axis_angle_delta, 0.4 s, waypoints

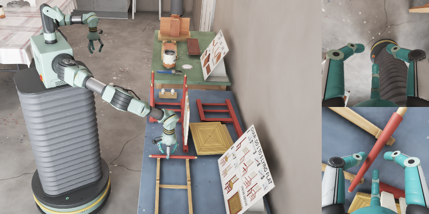R 438 -604 42, 0 0 -100, 50 87 0, 43, tips 0 -29 146, 26 14 147, -25 15 146. L 403 439 253, -1 0 -100, 87 -50 -1, 53, tips 0 34 147, 30 -17 146, -30 -17 146. Base. Camera -274 -1742 1244, 42 72 -56, 87 -49 2

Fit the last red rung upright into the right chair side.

right position: -0.1 0.0 -1.2; rotation: -0.63 -0.76 0.17 0.2; thumb: 0.0 -0.1 0.0; index: -0.1 0.0 0.0; middle: 0.0 0.0 0.0
left position: 0.0 0.0 0.0; rotation: 0.41 -0.91 -0.10 0.1; gripper: 5.3; thumb: 0.0 0.0 0.0; index: 0.0 0.0 0.0; middle: 0.0 0.0 0.0
base: 0.0 0.0 0.0
